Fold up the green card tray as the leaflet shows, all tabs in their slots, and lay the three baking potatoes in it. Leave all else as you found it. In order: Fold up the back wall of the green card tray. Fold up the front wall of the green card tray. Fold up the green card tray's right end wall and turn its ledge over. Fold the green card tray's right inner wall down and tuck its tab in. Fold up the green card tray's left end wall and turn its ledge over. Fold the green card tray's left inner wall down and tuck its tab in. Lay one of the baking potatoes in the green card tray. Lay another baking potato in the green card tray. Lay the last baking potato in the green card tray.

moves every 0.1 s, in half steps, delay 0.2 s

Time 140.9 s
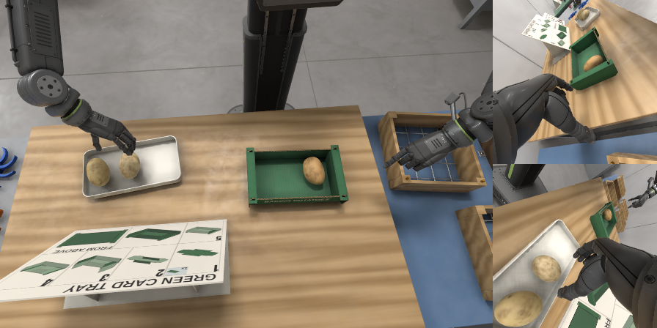C568 R417655323485592464597521513063t513502605i517577605m503577605r490578603l476579590e406574398 L605652316500600500592500539061t512511603i513411604m505463562r492466555l482467550e657587387

hold
hold
R503496500
hold
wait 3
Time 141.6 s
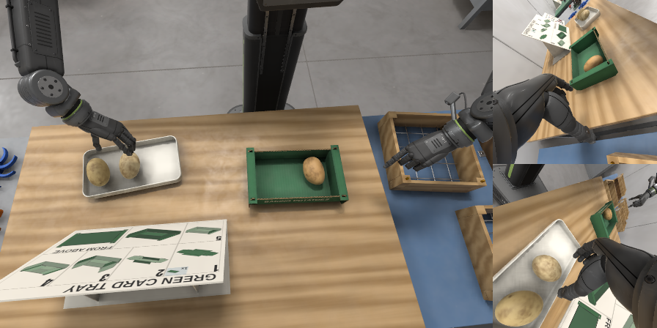C568 R417655323485592464597521513063t513502605i517577605m503577605r490578603l476579590e406574398 L605652316500600500592500539061t512511603i513411604m505463562r492466555l482467550e657587387

R503522500500498500500t500495500i500504500m500505500r500504500l500504498
R504546495500496500500i500505500m500506500r500505500
R503570492500494500500m500505500
R503582492500494500500t500498500
R501580496
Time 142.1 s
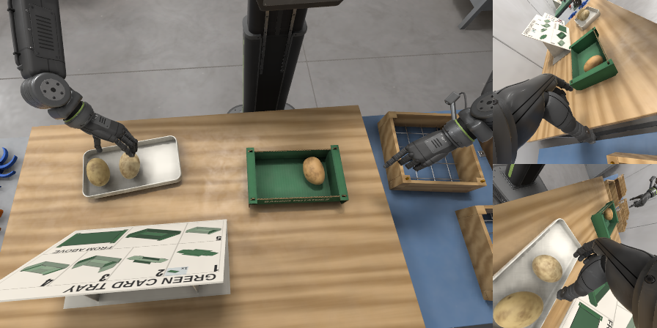C568 R417659322486592464597520514072t513497605i517581605m503582605r490582603l476582589e406576394 L605652316500600500592500539061t512511603i513411604m505463562r492466555l482467550e657587387

R501574498
R500560500
R500548503
R500530503
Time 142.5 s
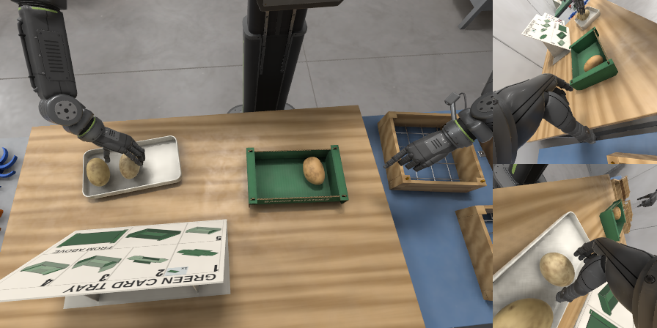C568 R418672321487592464597520516074t512496605i517582605m503583605r490583603l476583588e407579386 L605652316500600500592500539061t512511603i513411604m505463562r492466555l482467550e657587387

hold
hold
hold
R502498501
